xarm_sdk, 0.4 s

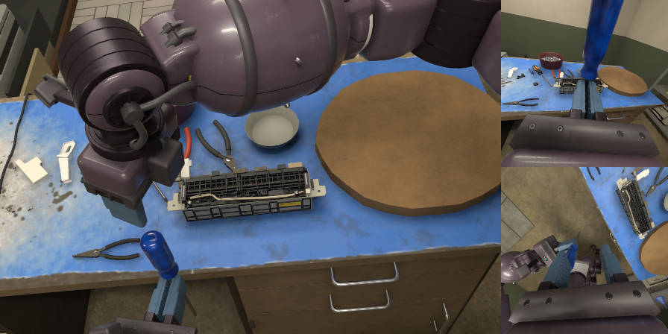R 651 -1 369, 14 8 -99, 35 -94 -3, 52. L 609 38 234, 55 -84 -1, -84 -55 0, 4. Camera 329 103 801, 47 -37 -80, -73 -67 -11
right.set_servo_cartesian([651.2, -1.3, 368.7, -178.4, -9.1, 20.3])
right.set_gripper_position(467)
left.set_servo_cartesian([608.7, 37.6, 234.4, -151.1, -89.6, -85.6])
left.set_gripper_position(39)

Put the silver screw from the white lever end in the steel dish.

right.set_servo_cartesian([705.3, -49.9, 318.1, -177.1, -25.8, 25.8])
right.set_gripper_position(268)
left.set_servo_cartesian([609.4, 37.0, 234.7, -145.4, -89.7, -91.3])
left.set_gripper_position(0)
